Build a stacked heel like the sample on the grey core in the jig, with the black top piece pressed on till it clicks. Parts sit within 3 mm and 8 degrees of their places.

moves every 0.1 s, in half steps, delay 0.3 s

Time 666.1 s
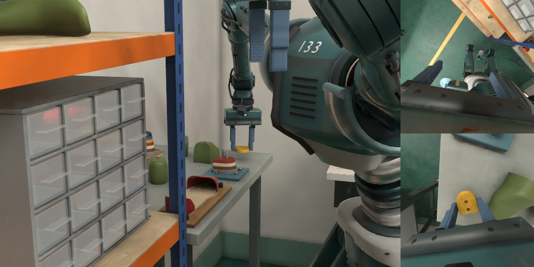C514 R533610663500600500401500489045e526504609 L523524430501600500489500599110e535502363

hold
hold
hold
hold
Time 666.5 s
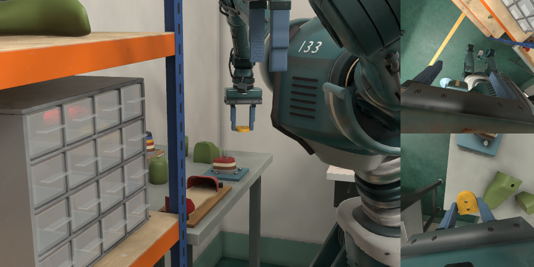C514 R533597663500600500401500490045e524496604 L523524430501600500489500599110e535502363

R485500480500490500500
R467500456500474500500
R450498438502448499500
R442498424500424500500
R437498417500414500500
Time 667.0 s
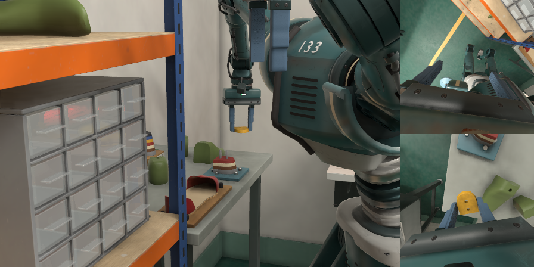C514 R531597660500600500401500484045e524495603 L523524430501600500489500599110e535502363

R437498417500414500500
R437498417500416500500
R441502423501422502500
R455512441501452502500
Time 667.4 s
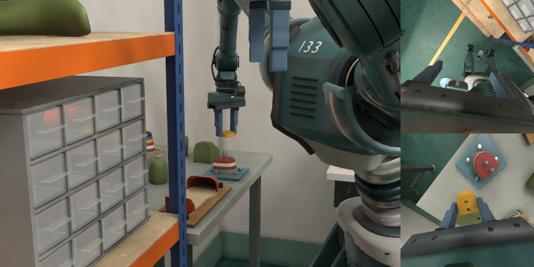C514 R518597643500600500426500433045e522486595 L523524430501600500489500599110e535502363

R474522464498482501500
R488518483
R496506495500500500500
hold
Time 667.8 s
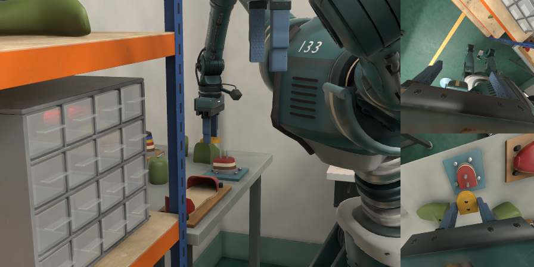C514 R507598628500600501464500407045e520480589 L523524430501600500489500599110e535502363

hold
hold
hold
hold
